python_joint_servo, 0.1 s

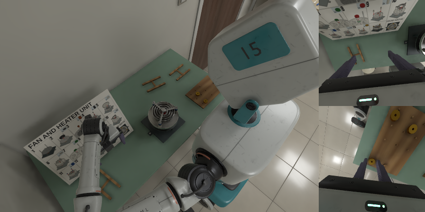R joints 87 96 -110 124 -103 72 -74, 292 -425 851, 0 0 -100, 97 26 0, 35. L joints 114 75 -109 114 -83 91 39, 391 363 999, 0 0 -100, 0 -100 0, 124. Torso joints 391. Camera 59 388 1809, 37 -37 -85, -71 -71 0
right.servo_j([1.522, 1.667, -1.912, 2.166, -1.795, 1.251, -1.295])
right.gripper.move(0.035)
left.servo_j([1.989, 1.304, -1.906, 1.996, -1.444, 1.589, 0.679])
left.gripper.move(0.124)
torso.move(0.391)

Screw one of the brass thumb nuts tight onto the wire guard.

right.servo_j([1.508, 1.658, -1.923, 2.159, -1.807, 1.228, -1.289])
